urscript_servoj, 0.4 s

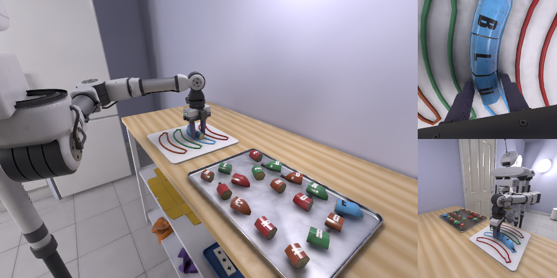R joints -75 95 86 98 85 93 57, 709 227 29, 0 0 -100, 99 16 0, 44. Torso joints 568. Base. Camera 326 -458 379, 49 76 -43, 84 -55 -2
servoj([-1.3110, 1.6545, 1.5054, 1.7162, 1.4785, 1.6251, 0.9968])
rq_move(154)
set_torso([0.568])
set_base([0.000, 0.000, 0.0000])

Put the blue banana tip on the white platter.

servoj([-1.2914, 1.7085, 1.4499, 1.7055, 1.4181, 1.6723, 0.9727])
set_base([0.000, 0.000, -0.0002])
